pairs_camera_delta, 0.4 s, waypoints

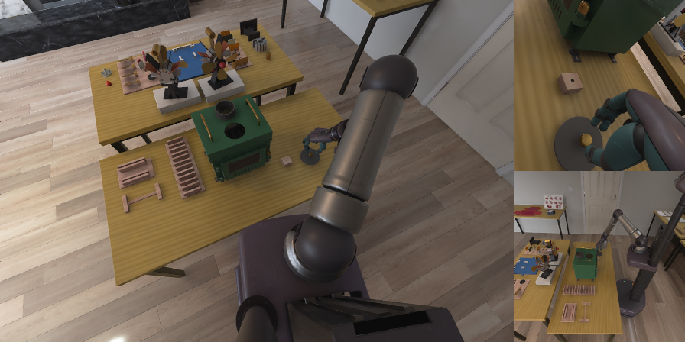R 251 -94 975, 0 47 88, -90 -38 20, 27, tips 15 26 124, 24 67 126, 6 68 125, -10 40 66, -21 39 60. Base. Camera 881, 0 -47 -88

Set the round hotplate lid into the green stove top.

position x=-2 y=+16 z=+29 rotation rx=+0.2 ry=-0.2 rz=+0.5 grip=+1 thumb thumb_x=+0 thumb_y=+0 thumb_z=+0 index index_x=-1 index_y=+1 index_z=+0 middle middle_x=+0 middle_y=+0 middle_z=+0 ring ring_x=+0 ring_y=+0 ring_z=+1 little little_x=+0 little_y=-1 little_z=+0 | base forward=+0 left=+0 turn_left=+0.0
